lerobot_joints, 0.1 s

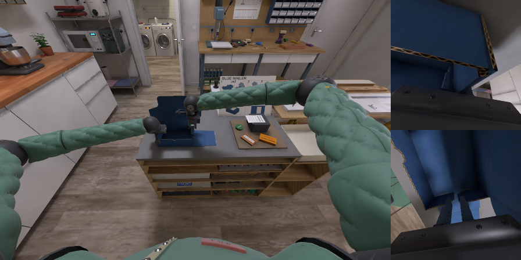R joints 88 27 -106 103 -98 73 -12, 729 1 834, 3 1 -100, 100 -1 3, 20. L joints 64 52 -86 115 36 -69 72, 764 217 788, 54 0 -84, 1 100 0, 13. Torso joints 667. Base. Camera 145 0 1428, 70 -2 -71, -3 -100 0
{"right_j1.pos": 87.9, "right_j2.pos": 27.5, "right_j3.pos": -105.6, "right_j4.pos": 103.0, "right_j5.pos": -97.9, "right_j6.pos": 73.3, "right_j7.pos": -12.4, "right_grip.pos": 18, "left_j1.pos": 63.5, "left_j2.pos": 51.7, "left_j3.pos": -86.0, "left_j4.pos": 114.9, "left_j5.pos": 36.2, "left_j6.pos": -68.9, "left_j7.pos": 72.0, "left_grip.pos": 11, "t1.pos": 666.9, "forward.pos": 0.0, "left.pos": 0.0, "turn_left.pos": 0.0}

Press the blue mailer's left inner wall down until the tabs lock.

{"right_j1.pos": 87.6, "right_j2.pos": 27.4, "right_j3.pos": -105.7, "right_j4.pos": 102.7, "right_j5.pos": -97.3, "right_j6.pos": 73.6, "right_j7.pos": -12.8, "right_grip.pos": 19, "left_j1.pos": 63.2, "left_j2.pos": 51.6, "left_j3.pos": -86.1, "left_j4.pos": 114.8, "left_j5.pos": 35.4, "left_j6.pos": -68.8, "left_j7.pos": 72.3, "left_grip.pos": 11, "t1.pos": 667.0, "forward.pos": 0.0, "left.pos": 0.0, "turn_left.pos": 0.0}
